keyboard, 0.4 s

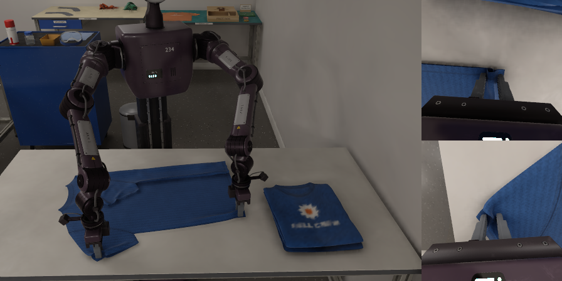R -360 938 887, 0 100 0, -17 0 99, 19. L 120 938 1096, 0 100 0, 16 0 -99, 23. Base. Camera 1753, 1 50 87, 100 -1 0

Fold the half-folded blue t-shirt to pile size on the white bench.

R> a1 w5 x10 L> a1 w4 x13
